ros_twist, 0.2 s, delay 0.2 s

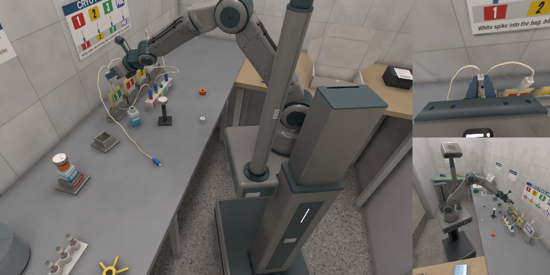R 353 680 193, 33 77 -55, 92 -40 0, 13. Base. Camera -594 397 711, 72 -9 -69, -10 -99 3

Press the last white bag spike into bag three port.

twist: {linear: {x: -0.001, y: 0.002, z: -0.010}, angular: {x: 0.00, y: 0.00, z: 0.00}}
gripper: {position: 0.000}
cmd_vel: {linear: {x: 0.000, y: 0.000}, angular: {z: 0.00}}
